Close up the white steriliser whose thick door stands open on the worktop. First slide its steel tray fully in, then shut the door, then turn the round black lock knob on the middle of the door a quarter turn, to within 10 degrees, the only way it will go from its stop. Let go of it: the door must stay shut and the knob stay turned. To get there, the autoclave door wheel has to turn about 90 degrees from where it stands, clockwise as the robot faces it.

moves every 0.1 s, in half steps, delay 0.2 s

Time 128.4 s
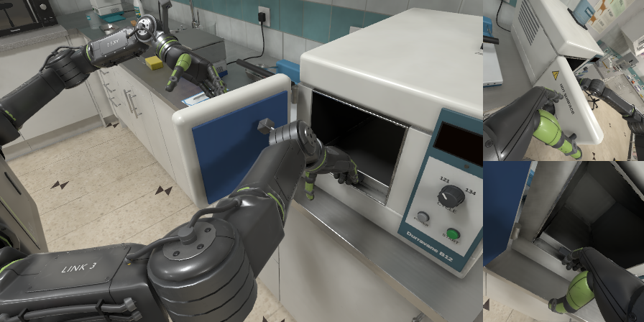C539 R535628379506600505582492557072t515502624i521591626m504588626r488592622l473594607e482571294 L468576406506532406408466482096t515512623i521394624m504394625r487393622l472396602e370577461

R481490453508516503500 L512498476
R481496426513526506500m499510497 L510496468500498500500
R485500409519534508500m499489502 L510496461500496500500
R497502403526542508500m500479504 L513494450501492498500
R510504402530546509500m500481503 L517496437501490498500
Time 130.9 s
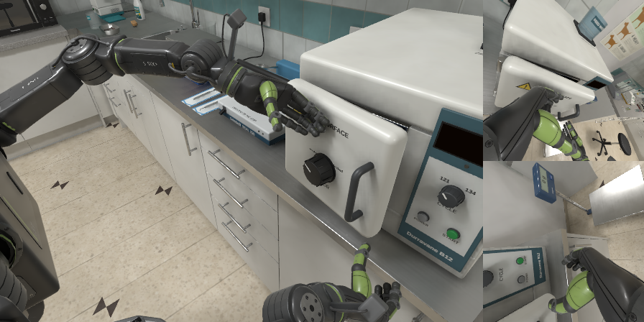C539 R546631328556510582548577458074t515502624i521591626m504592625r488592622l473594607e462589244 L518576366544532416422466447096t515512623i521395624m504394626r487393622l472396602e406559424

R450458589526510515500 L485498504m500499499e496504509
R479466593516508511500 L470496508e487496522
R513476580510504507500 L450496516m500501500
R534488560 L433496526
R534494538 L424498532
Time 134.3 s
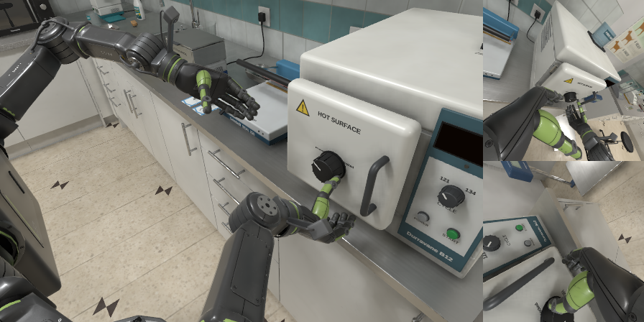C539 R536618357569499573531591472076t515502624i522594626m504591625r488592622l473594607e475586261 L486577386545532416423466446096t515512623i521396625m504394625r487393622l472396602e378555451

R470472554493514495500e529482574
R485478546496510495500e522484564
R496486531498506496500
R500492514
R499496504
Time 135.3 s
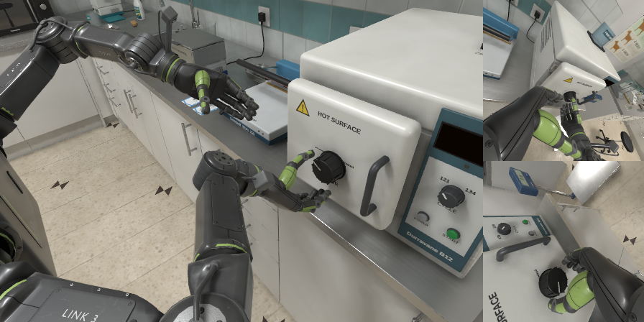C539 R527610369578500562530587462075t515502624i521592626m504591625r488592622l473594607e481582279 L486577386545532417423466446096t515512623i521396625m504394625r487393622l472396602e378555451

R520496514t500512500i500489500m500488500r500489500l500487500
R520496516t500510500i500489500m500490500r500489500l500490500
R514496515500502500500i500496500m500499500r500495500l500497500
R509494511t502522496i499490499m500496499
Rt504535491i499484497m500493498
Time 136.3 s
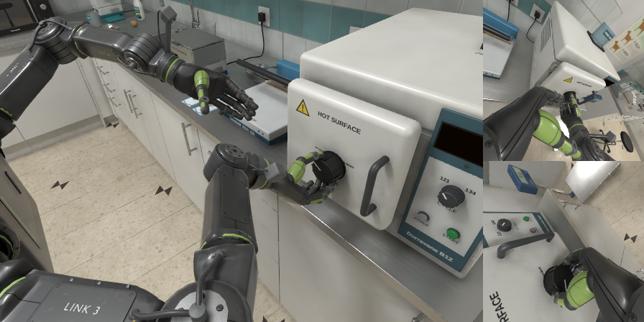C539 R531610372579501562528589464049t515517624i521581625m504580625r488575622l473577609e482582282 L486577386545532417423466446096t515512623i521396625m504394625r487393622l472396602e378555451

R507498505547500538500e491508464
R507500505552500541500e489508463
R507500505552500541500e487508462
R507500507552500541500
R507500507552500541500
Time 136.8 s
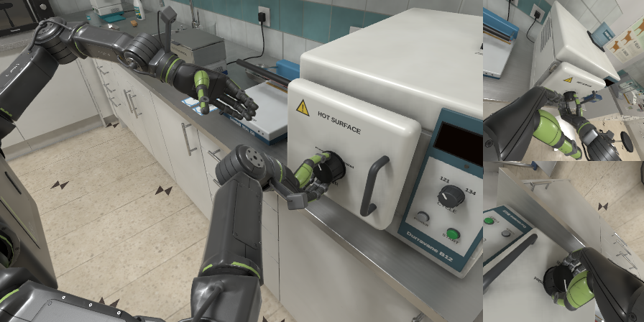C539 R531610372579500562498600501049t515516624i522580625m504580625r488574622l473575609e480584274 L486577386545532417423466446096t515512623i521396625m504394625r487393622l472396602e378555451

R505500506554500542500
R505502506554498542500
R505502506554498542500
R504502508550500540500
R504502508547500538500
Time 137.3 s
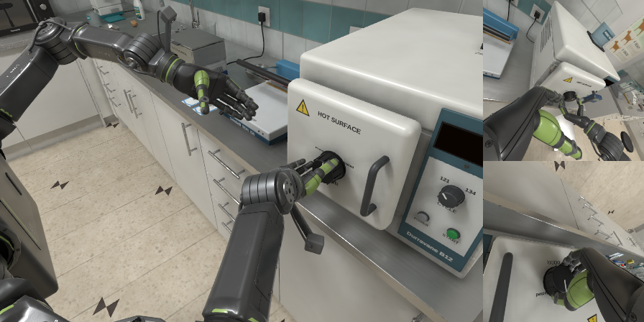C539 R531610372578500562463581546049t514516624i522580625m504579625r488574622l473575609e477589265 L486576386545532417423466446096t515512623i521396625m504394625r487393622l472396602e378555451

R506500509537500531500e496508492
R506500509525500520500t505534491i498481497m500489498e498508499
R506500509515500510500
hold
hold
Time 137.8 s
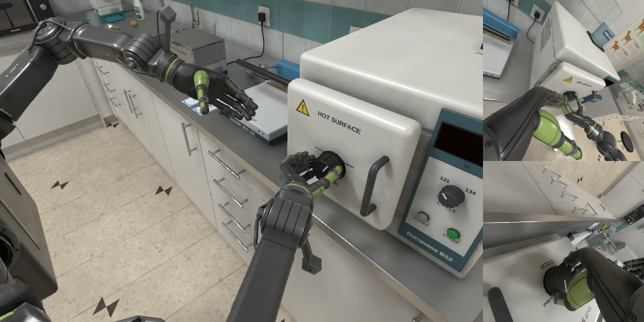C539 R531610372579500562446549568049t515516624i521580625m504579625r488574622l473575609e474592261 L485576386545532417423466446096t515512623i521396625m504394625r487393622l472396602e378555451

hold
R504500508t503521496i500488499m500493499
R503500507t500504500i500498500m500499500
Rt500498500i500502500m500502500r500502500l500502500
R499500504t500497500i500504500m500504500r500504500l500504500
R492498502t500491500i500508500m500508500r500512500l500510500
R481498492t501485500i500512500m500513500r500515500l500516498
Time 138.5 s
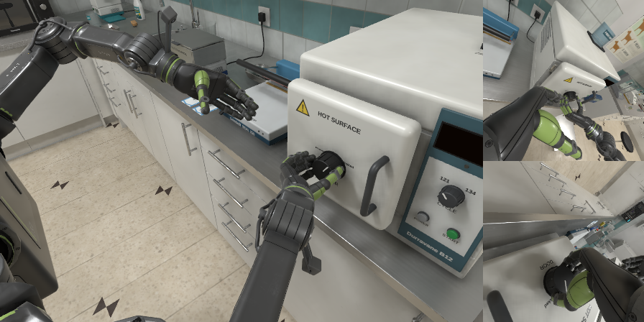C539 R532611372578500562445547569053t514513624i521582625m503581625r488575622l473576610e474593261 L486577386545532417423466446096t515512623i521396625m504394625r487393622l472396602e378555451

R466496479t501486499i500507500m501508500r500514500
R454494465t501495500
R440494456t500501500 L494496501
R434498452l500501500
R444500461t500502500
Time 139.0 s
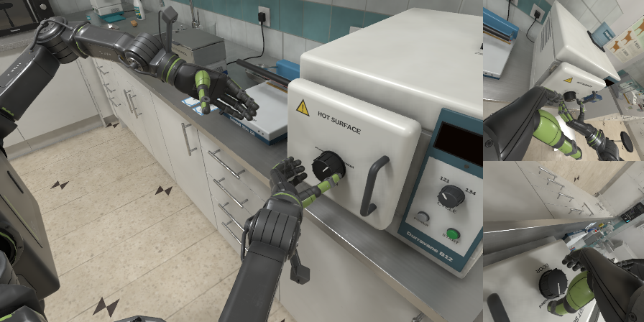C539 R525610367579500562446547569078t515499624i521592625m504592625r487592622l472593608e471592255 L486577386545532416423466446096t515512623i521396625m504394625r487393622l472396602e378555451

R462498474 L497498501
R481498489
R491498499
hold
hold
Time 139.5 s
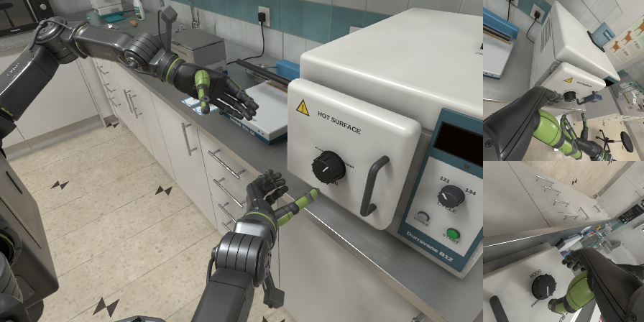C539 R514611359579500562445547569075t515501624i521592625m504592625r487593622l472594608e463590245 L486577386545532417423466446096t515512623i521396625m504394625r487393622l472396602e378555451

L496498499
hold
R496496499
R494494501
hold
hold
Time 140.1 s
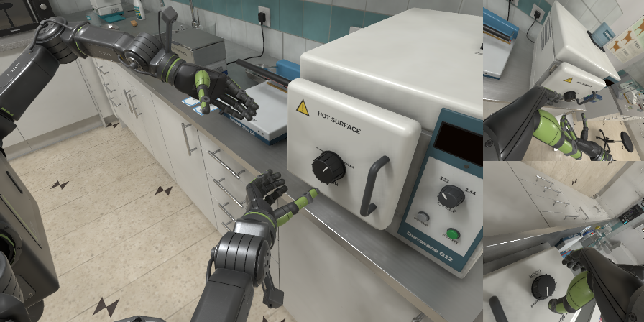C539 R514610359578500562445547569075t515501624i521592625m504592625r487593622l472594608e463590245 L486577386545532417423466446096t515512623i521396625m504394625r487393622l472396602e378555451

hold
hold
hold
hold
hold
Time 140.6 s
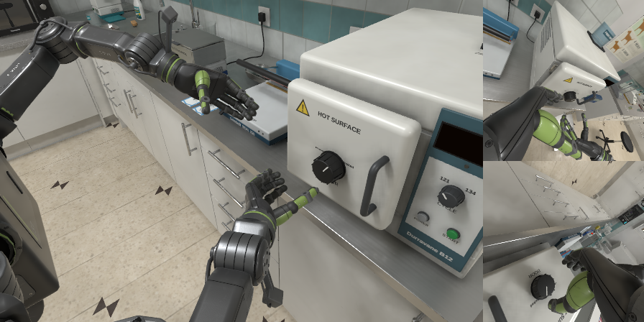C539 R514610359578500562445547569075t515501624i521592625m504592625r487593622l472594608e463590245 L486577386545532417423466446096t515512623i521396625m504394625r487393622l472396602e378555451

hold
hold
hold
hold
hold
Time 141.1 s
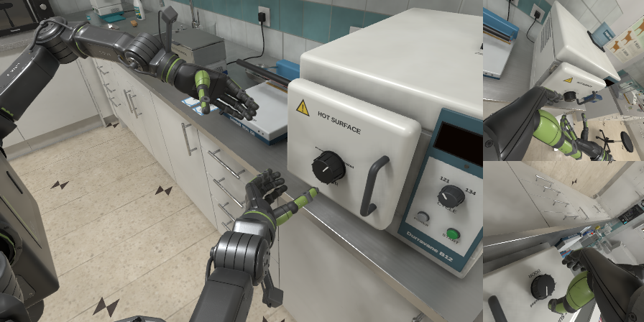C539 R514610359578500562445547569075t515501624i521592625m504592625r487593622l472594608e463590245 L486577386545532417423466446096t515512623i521396625m504394625r487393622l472396602e378555451

done
